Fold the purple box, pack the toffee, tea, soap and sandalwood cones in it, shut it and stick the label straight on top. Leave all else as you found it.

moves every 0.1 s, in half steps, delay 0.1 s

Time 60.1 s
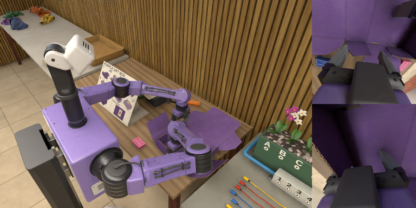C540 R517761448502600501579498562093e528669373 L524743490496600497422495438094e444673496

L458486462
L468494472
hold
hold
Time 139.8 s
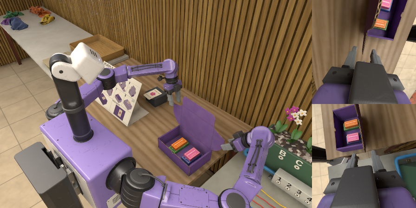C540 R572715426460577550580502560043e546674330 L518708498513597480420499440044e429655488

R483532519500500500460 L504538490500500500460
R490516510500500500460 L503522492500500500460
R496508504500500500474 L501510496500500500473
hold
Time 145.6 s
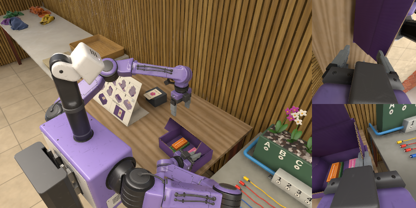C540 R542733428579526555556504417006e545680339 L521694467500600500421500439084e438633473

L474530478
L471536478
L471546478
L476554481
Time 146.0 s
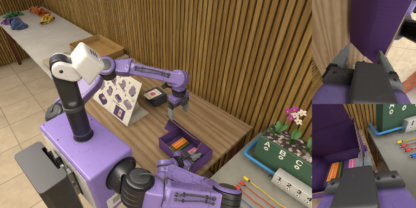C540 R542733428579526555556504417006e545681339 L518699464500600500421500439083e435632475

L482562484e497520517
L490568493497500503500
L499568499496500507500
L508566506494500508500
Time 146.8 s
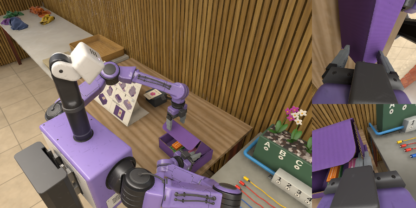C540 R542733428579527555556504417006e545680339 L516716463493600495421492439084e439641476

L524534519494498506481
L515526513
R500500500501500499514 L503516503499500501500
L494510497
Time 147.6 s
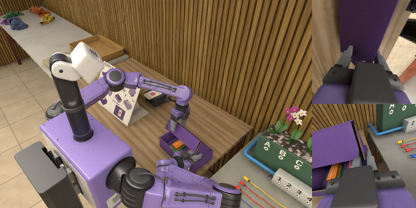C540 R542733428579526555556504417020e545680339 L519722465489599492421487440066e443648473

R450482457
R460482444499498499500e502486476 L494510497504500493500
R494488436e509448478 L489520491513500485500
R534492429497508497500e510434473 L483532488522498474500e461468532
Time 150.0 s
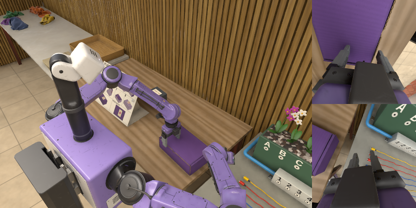C540 R574724410547579540588464468036e539654308 L510741458501600501421501439083e438647479

R532486516467460521500 L450420529499500501460e440446533
R528486515467462521500 L418422548500500500460e411440546
R525486515470464518500 L393432562500500500460e390444553
R518488513477472514500 L383444568e379454553
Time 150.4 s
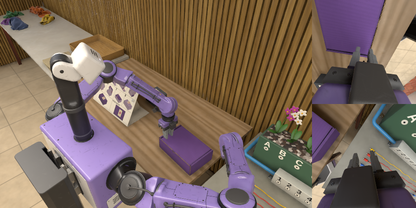C540 R581722412527591531596473498036e543647320 L502730462501600500421501439000e426637485

L381452567e375464546
L394460557
L413470548
L441480531
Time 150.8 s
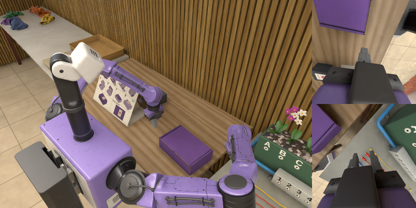C540 R583721414520595526597478509036e543646324 L485723472501600500421501439000e411633491

L467490518
L486496508
hold
hold
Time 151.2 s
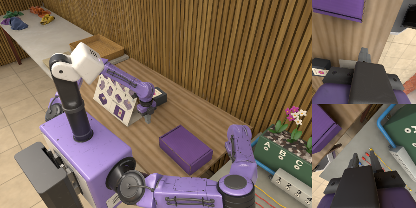C540 R583721413520595526597478509036e543646324 L478720476501600500421501439000e403631492

hold
hold
R499500504501498501500
R493502515504494501500
R484504529508488503500
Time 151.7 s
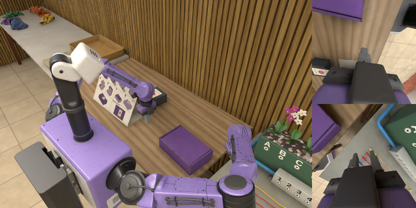C540 R583721413519595526597478509036e543646324 L478720476500600500421500439000e403631492

R474506548516480502500e503496514
R463506566521472502500e504494521
R455504583528466501500e504494524
R449500597535460499500e505498528
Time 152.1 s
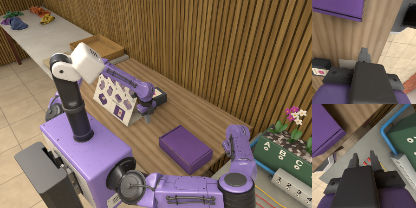C540 R579722420515593534596478517036e544646326 L478720476500600500421500439000e403631492

R444496606543458495500e505500531
R441492615550456491500e506502535
R442484619554458484500e506504541
R447476621557462479500e506506544
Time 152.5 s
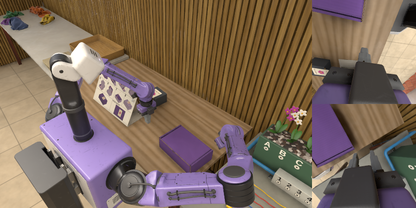C540 R571722436507583555590471533036e545645331 L478720476500600500421500439000e403631492

R457470617560468470500e505506548
R467464610560476464500e503506550
R478462599559486457500e503510550
R493464585556496452500e502512551
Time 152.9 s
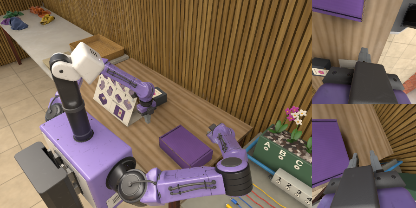C540 R563718456503561579577448537036e546645339 L478720476500600500421500439000e403631492

R506466569551508446500e500514552
R515472553544516444500e499516554
R523476536534526443500e498516552
R531486518525532443500e496514551
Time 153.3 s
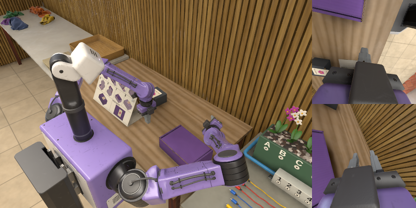C540 R563712469519531593556419515036e546648349 L478720476500600500421500439000e403631492

R534492504517538445500e496518548
R536502491510540449500e495518547
R536506482501540455500e495518541
R532512475497540462500e494514537
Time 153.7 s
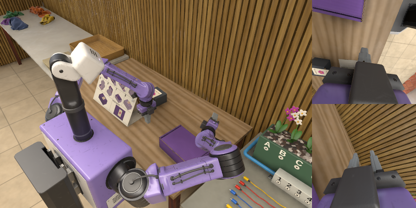C540 R568710470543513589531405499036e545650357 L478720476500600500421500439000e403631492

R527512471494536467500e494514534
R522514471492532472500e494510528
R517512475492526477500e495510521
R512510480493520484500
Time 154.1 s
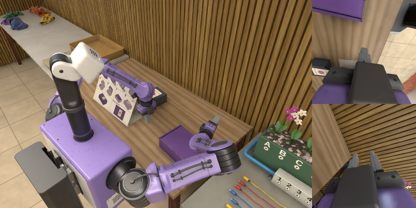C540 R572712466560507580514401498036e544652360 L478720476500600500421500439000e403631492

R507506487495514491500
hold
hold
hold
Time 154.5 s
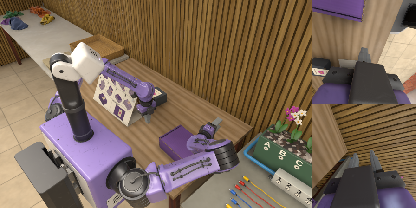C540 R574713464567505574507400500036e544653363 L478720476500600500421500439000e403631492

hold
B500500501
B500500508
B500500521
R497500503 L499500501 B500500536
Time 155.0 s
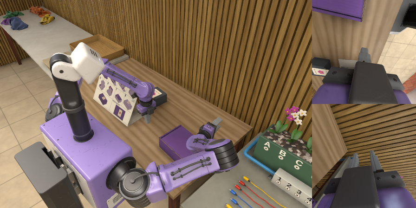C540 R573713465567505574507400500036e544653364 L477720476500600500421500439000e402631492

B500500548
L496500504 B500500558
B500500566
R497500500 B500500572
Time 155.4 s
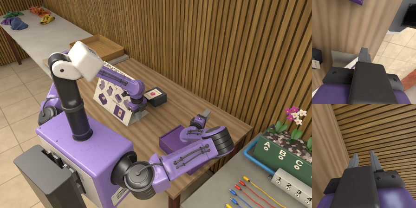C540 R556713488554505584507400501036e543653387 L460720485500600500432500427000e380631487

L499500499500498500500 B500500575
B500500576
R499498501 L499500499 B500500575
B500500571
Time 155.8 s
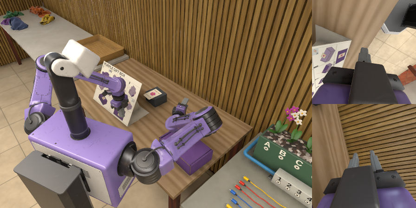C540 R531713513537505593507400503036e539653408 L437720490500600500448500415000e361631479

R500498500 B500500565
B500500556
B500500545
R503500497 B500500533
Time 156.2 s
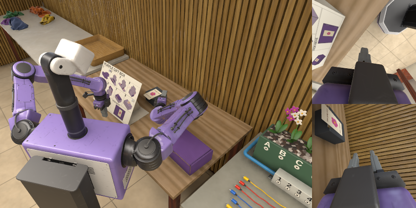C540 R501713532518505598506400504036e530653431 L414720492500600500466500406000e342631466

L503498500 B500500520
R506500497 L503498500500502500500
R506500497 L506500500
hold
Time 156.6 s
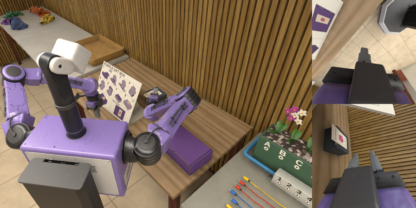C540 R490713537512505599505400504036e525653438 L406720491500600500472500404000e335631460

hold
hold
hold
R493530510
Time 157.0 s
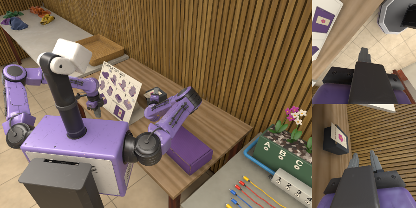C540 R491713537512505599506400504036e526652437 L406720491500600500471500404000e336631460

R487560521
R481594532499500501500
R477610539e444586537 Le500500500
R471616545e436600534
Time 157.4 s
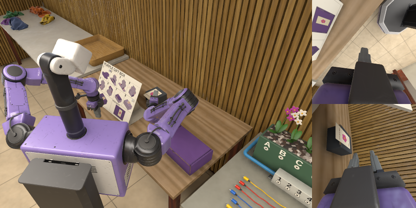C540 R489723540512505599506400504036e519661443 L407720491500600500471500404000e336631460

R468612547
R465588550
R466560549501500499500
R474532536
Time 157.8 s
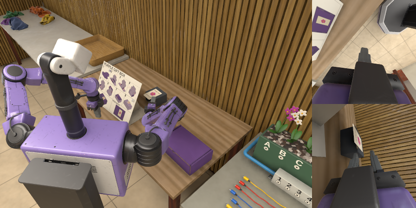C540 R484739548512505599506400504036e508676447 L407720491500600500471500404000e336631460

hold
hold
hold
hold
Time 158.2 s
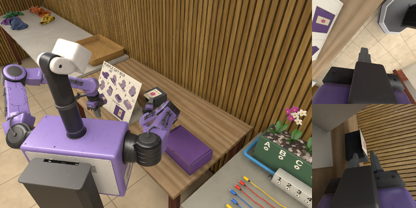C540 R482742552512504599505400504036e505679447 L406720491500600500471500404000e336631460

hold
R490500515
R481500529
R475502538
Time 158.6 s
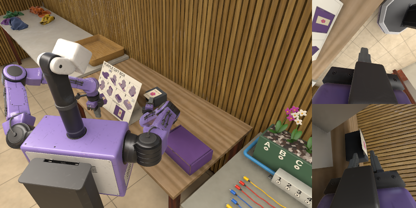C540 R481742553512504599505400504036e503680448 L406720491500600500471500404000e336631460

R478502538
R480500531
R485500522
hold
